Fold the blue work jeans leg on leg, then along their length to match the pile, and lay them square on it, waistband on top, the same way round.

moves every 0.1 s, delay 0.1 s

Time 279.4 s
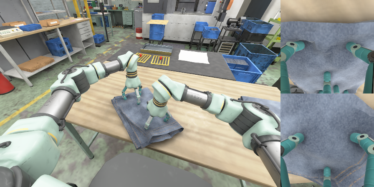C541 R518620334493598516537518409109t500437646i554531647m446531646e585570296 L493621375506599484560509579097t500553646i551468646m452472647e437562337 E518541

R499503487500509499500 L513502496500510499500
R498503487500509499500m496506500e498498501 L514502495500511500500
R498503487500509500500e499496501 L515502495500510500500
R498502487500509500500e498498501 L515502495499510500500
R498503487500509500500e499502500 L514502495499510499500
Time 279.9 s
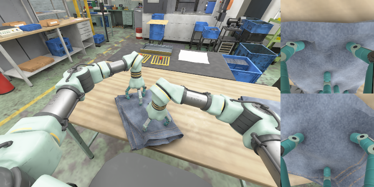C541 R517620330495598517525518405109t500437646i554531647m446531647e585569296 L498621374504599484570509570097t500553646i551468646m452472647e443561337 E518541

R498503487500510499500e497501501 L514502494499510499500t500501500
R498503487500509499500e498499501 L514502494500510499500
R498502487500509499500e496497502 L515502493500511499500
R498502487500509500500m496506499e498498501 L514502493499511499500
R497503487500509500500i499503499e498499501 L515502493499510500500
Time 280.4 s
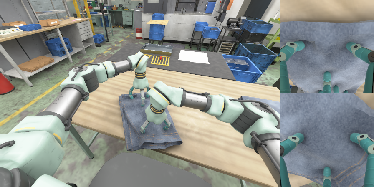C541 R516620326497598517512518402108t500437646i554531647m446531647e585568296 L503621372502599484579508560097t500554646i551468646m452472647e447561338 E518541

R497503488500509499500e497501501 L515502493499510500500
R497502488500509499500e495499502 L514502492500510500500
R497502488500509499500i499503500e495498502 L514502492500510499500
R498502489500509499500e496497502 L514502492499510499500
R498502489500509499500i499502501e496497502 L514502492499510499500
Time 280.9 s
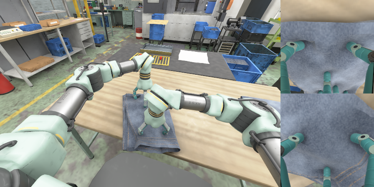C541 R515620323500598518499518402109t500437646i553531646m446531646e583567297 L508621370500599484586509549097t500554646i551468646m452472647e452560338 E518541

R497503489500509499500m497507500e495499502 L514502491499510500500
R497502488500509499500 L515502491499510500500
R497502488500509499500 L514502490499511500500
R497502489500509499500i500502500e495499502 L514502490499511499500
R497503489500509499500m498507499e496497502 L514502490500510499500
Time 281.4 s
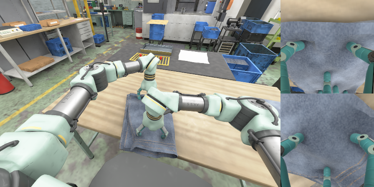C541 R514620319502598518486518403109t500437646i553531647m445531647e581566298 L513621367497599483592509537097t500554646i551468646m451472647e457559338 E518541

R497503490500509499500e496497502 L513502490500510499500
R497503491499508499500e495498502 L512502491500509500500
R497502491499507499500i500502500 L511502491499508500500
R498502492500506499500 L510502492499507500500
R498502493500505499500i500502500 L509502493499506499500
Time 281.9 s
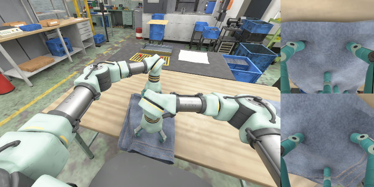C541 R513620317504598517474517405109t500437646i554531647m446531646e579564299 L518621364495599484596509526097t500554646i551468646m451471647e460559337 E518541

R498502494500504499500 L507502494499506499500
R498502494500503499500m498506500 L506502494
Rm499506500 L505502495499503500500
R499502496500501499500
L502502497499502500500
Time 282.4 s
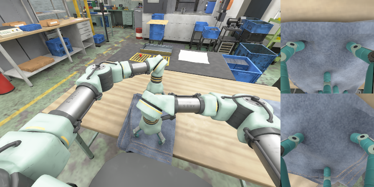C541 R512620315505598517469518406109t500438646i554531647m446531646e578564299 L520621363495599484597509521098t500553646i551467646m451471647e462558337 E518541

R500503497
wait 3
R500502497
L501501498
R500501497 L501500498
R500499497 L501499498
R500498497 L501498498
R500497497 L501496498
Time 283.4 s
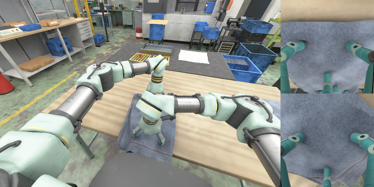C541 R512620315505598517469518407109t500438646i554531647m446531647e578564299 L520621362494599484598509520097t500553646i550468646m451471647e462558337 E518541

R500495497 L501494498
R500493498500500500500t500504500i496499500m503501500 L501493498
R500492498t500507501i492495501m507495501 L501491498t500501500i499502500m502501500
R501491498t500517500i479487499m522486499 L500490498t500503500i500501500m500501500
R501489499t500527497i467480494m534479494 L500489498t500504500i501500500m499500500
